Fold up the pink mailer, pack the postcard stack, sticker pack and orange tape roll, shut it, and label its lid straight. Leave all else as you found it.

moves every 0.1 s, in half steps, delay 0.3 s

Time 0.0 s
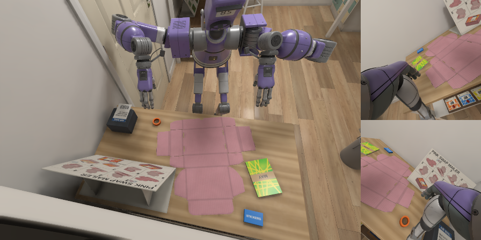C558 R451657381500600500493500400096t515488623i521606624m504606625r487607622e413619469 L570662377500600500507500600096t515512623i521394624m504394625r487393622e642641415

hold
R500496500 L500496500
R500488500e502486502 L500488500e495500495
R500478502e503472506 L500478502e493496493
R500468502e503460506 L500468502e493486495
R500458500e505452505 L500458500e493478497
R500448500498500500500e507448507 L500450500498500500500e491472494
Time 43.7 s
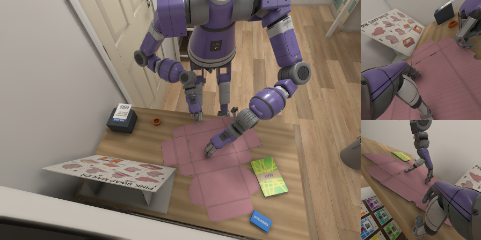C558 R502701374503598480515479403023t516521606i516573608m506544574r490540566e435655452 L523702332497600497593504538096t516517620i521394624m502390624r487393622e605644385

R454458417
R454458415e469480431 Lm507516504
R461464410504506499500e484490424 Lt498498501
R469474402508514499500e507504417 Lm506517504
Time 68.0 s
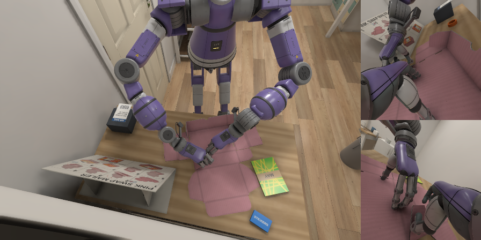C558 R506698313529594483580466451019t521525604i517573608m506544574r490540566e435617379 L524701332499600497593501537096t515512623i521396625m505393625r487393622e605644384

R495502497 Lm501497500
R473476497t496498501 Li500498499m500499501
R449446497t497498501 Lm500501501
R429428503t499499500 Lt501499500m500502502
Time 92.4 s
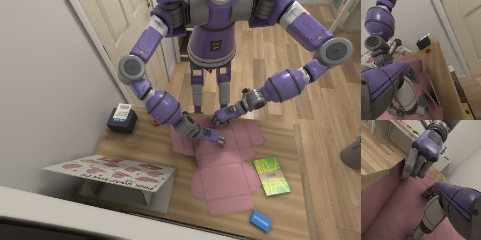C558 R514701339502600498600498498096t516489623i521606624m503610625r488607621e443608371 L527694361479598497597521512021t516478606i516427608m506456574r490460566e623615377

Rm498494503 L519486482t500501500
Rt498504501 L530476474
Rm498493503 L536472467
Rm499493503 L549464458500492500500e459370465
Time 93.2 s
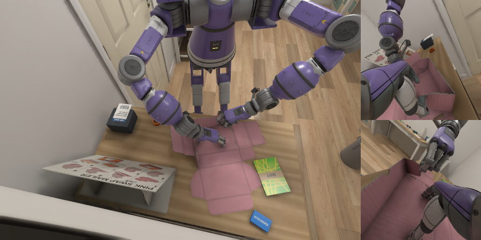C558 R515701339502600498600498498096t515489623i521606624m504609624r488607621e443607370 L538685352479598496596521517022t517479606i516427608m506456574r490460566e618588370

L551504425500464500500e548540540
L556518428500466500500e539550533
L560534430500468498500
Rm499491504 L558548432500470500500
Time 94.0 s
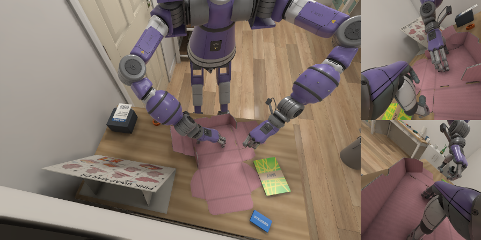C558 R515701339502600498600498498096t515490623i521606624m504608625r488607621e443608371 L560690327483598488580521556022t517479606i516427608m506456574r490460566e631599380

L504516491
Rt499503501
Rm498489505
hold
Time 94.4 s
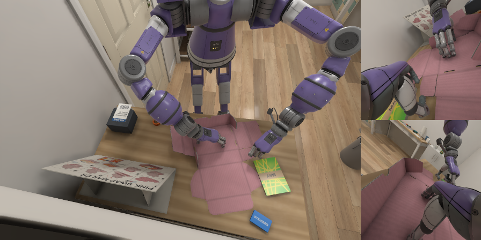C558 R515701339502600498600498498096t515490622i521606624m504608625r488607621e443608371 L564700322483598487576521561022t517479606i516427608m506456574r490460566e628606378

hold
Rm498489504 L500504498
L500506498
Rt500503500 L499506496500498500500
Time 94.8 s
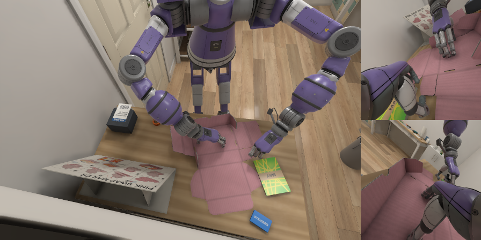C558 R515701339503600498600497498096t515490623i521606624m504607626r488607621e443608371 L565700322484598487576521561022t517479606i516427608m506456574r490460566e628606378

hold
Rt500502500
Rm499488503
hold
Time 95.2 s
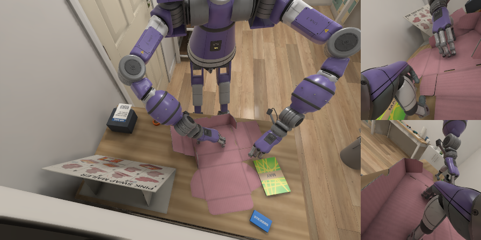C558 R515701339503600498600497498096t515490623i521606624m504607626r488607621e443608371 L564701322484598487576521562022t517479606i516427608m506456574r490460566e629608379

hold
hold
hold
Rt501502501
hold
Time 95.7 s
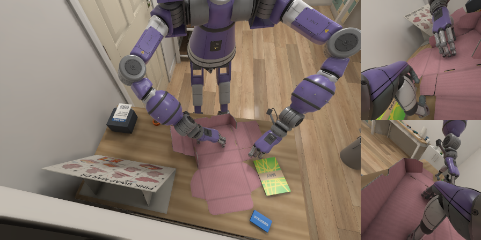C558 R515701339502600498600498498096t515490623i521606624m504607625r488607621e443608371 L564701322484598487576521562022t517479606i516427608m506456574r490460566e629608379

Rm499488504
L500502498
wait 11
Rt501502500
L499504496
L499520496502500498500
L497538496
L493532495502500498500
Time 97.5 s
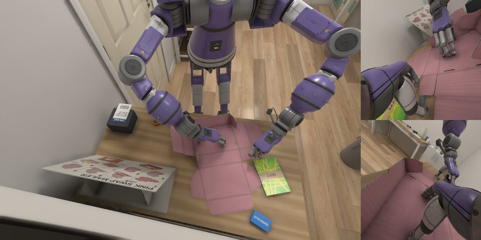C558 R515701339502600498600498498096t515490623i521606624m504607625r488607621e443608371 L564701322484598487576521562022t517479606i516427608m506456574r490460566e629608379

L489514494
L485510497
Rm499487504 L485510497
L483510497t501501502
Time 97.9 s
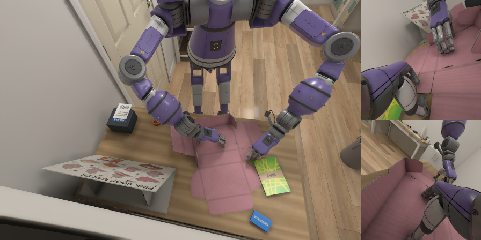C558 R515701339502600498600498498096t515490622i521606624m504607625r488607621e443608371 L564705322485598488576519562022t516479605i516427608m506456574r490460566e627610378

L481510495
L483510495t503500502
hold
L487506494t505498501
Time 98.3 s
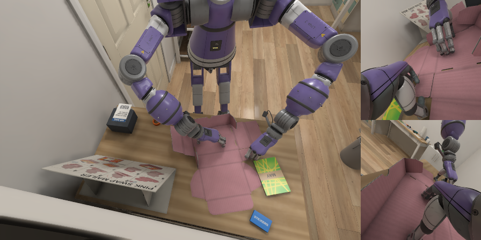C558 R515701339502600498600498498096t515490622i521606624m503606625r488607621e443608371 L561705322486598488576518562023t514480606i516427608m506456574r490460566e627614379

L485500495t506497501
Rm500489503 L485492495
L483484495t507495500
L481476495t508493498
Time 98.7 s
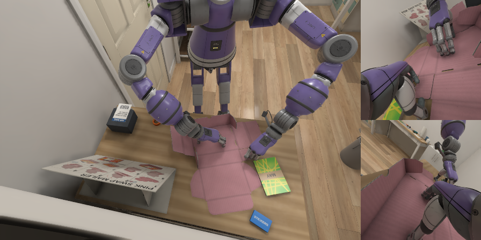C558 R515701339502600498600498498096t516490622i521606624m504606625r488607621e443608371 L561704321486598488576518562026t513482607i516427608m506456574r490460566e627614379

Rm499490504 L481472495
L477472496t509490496
L473472495t510490496
L471476495t510489496
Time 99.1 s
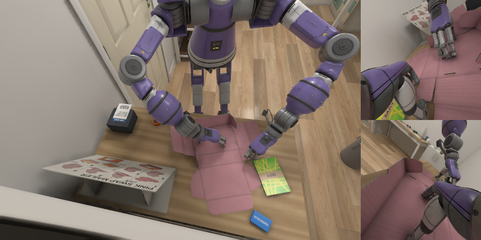C558 R515701339502600498600498498096t516490622i521606624m504606625r488607621e443608371 L560700321486598488576518562027t513484608i516427608m506456574r490460566e629613381

L475484497t510490497
Rm499491504 L496508499
L523534504502500502500t508494500
L540548505
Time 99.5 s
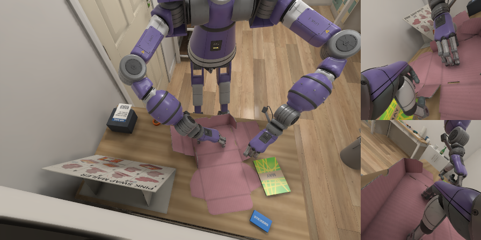C558 R515701339502600498600498498096t516490622i521606624m504605625r488607621e443608371 L558694321486598487576519562023t516479605i516427608m506456574r490460566e630612381

Rt500501500 L533552502t506498502
Rt499501500m499491504 L520552496t503500502
L509540496t501501502
L501518496t500502501
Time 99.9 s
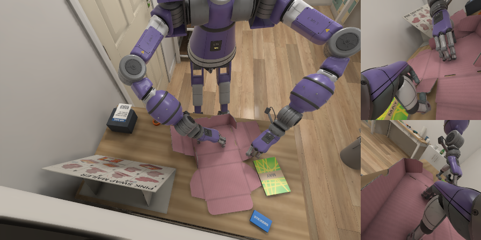C558 R515701339502600498600498498096t516491623i521606624m504606625r488607621e443608371 L563701322485598488577519561017t523474605i516427608m506456574r490460566e627606377

L481506495t499504501
L458502492500500500500t498504501
L455482486497500505500t497503501
Rm499491504 L462460481493500507500t496501500
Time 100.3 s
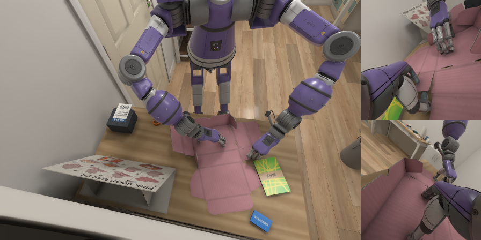C558 R515701339502600498600498498096t516491622i521606624m504606625r488607621e443608371 L562705322485598488576519562020t522476606i517427608m506456574r490460566e625609377

L466448482491500508500t496501500e514520520
L455456488494500509500t496500500
L445470490494500509500t498500499
L437484489493500507500t498499499
